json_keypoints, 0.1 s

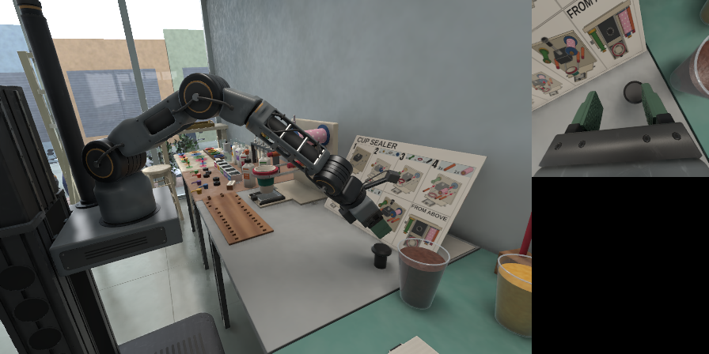R 628 -362 117, 62 -15 -77, -32 -95 -7, 61. Base. Camera 151 -766 452, 39 87 -32, 90 -43 -7
{"arm": {"points": [554.6, -344.2, 210.2, 641.3, -323.5, 120.1, 615.6, -400.5, 114.4]}, "base": [0.0, 0.0, 0.000]}

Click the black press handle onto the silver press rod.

{"arm": {"points": [555.8, -359.7, 193.2, 641.2, -341.1, 101.5, 618.1, -419.1, 100.3]}}
